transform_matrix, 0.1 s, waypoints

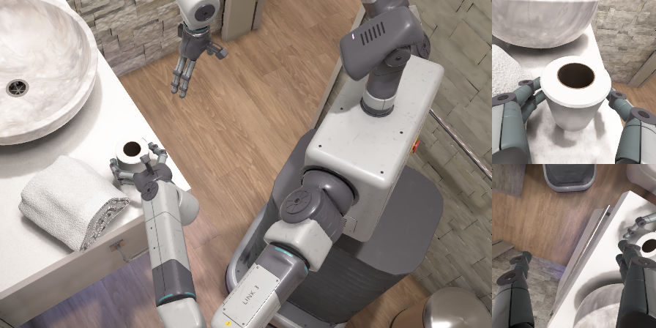R 490 16 1077, 0 0 -100, 0 100 0, 126, tips 0 -75 146, 12 74 147, -12 74 147. L 531 236 926, 82 -39 -42, -43 -90 0, 86, tips 0 54 146, 12 -49 147, -12 -49 147. Camera 89 718 2141, 14 -45 -88, -87 -49 11
right matrix: -1.000 0.001 -0.002 0.490 0.001 1.000 -0.002 0.016 0.002 -0.002 -1.000 1.077; gripper: 0.126; thumb: 0.000 -0.075 0.146; index: 0.012 0.074 0.147; middle: -0.012 0.074 0.147
left matrix: 0.385 -0.425 0.819 0.531 -0.178 -0.905 -0.386 0.236 0.906 0.003 -0.424 0.926; gripper: 0.086; thumb: 0.000 0.054 0.146; index: 0.012 -0.049 0.147; middle: -0.012 -0.049 0.147

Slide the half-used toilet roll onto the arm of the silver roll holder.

right matrix: -1.000 0.001 -0.001 0.490 0.001 1.000 0.000 0.016 0.001 0.000 -1.000 1.077
left matrix: 0.393 -0.424 0.816 0.533 -0.183 -0.906 -0.382 0.235 0.901 0.001 -0.433 0.918; gripper: 0.081; thumb: 0.000 0.051 0.146; index: 0.012 -0.046 0.147; middle: -0.012 -0.046 0.147
